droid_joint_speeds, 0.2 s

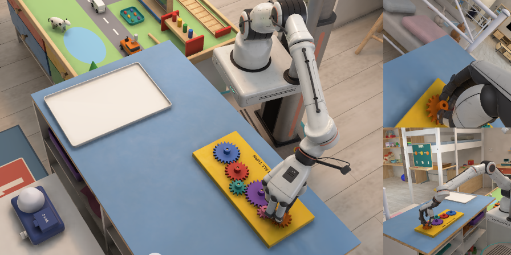R joints -79 40 70 -56 61 60, 307 722 61, 1 2 -100, 92 38 1, 13, tips 22 51 176, 33 88 177, 9 82 177, -14 61 79, -31 59 72. Torso joints 377. Camera 949 1374 1455, -28 -58 -77, -93 37 5

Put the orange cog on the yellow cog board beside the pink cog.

[0.00, 0.02, 0.02, -0.01, -0.04, 0.05, 1.00, 0.000, 0.000, 0.000, 0.000, 0.000, 0.000, 0.000, 0.000, 0.000, 0.000, 0.000, 0.000, 0.000, 0.000, 0.000, 0.000]
